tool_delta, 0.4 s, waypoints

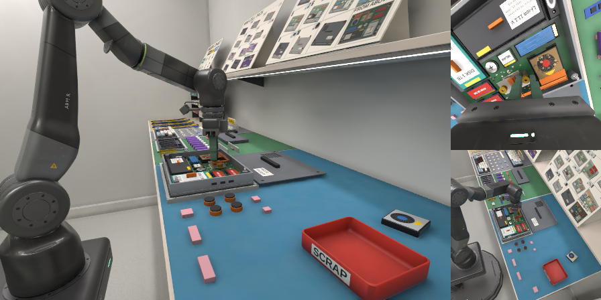R -42 206 751, 0 100 0, 9 0 100, 16. Base. Camera 256, -1 24 97, 100 3 0

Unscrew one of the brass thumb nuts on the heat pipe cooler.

R499500500500500388496 B500500500
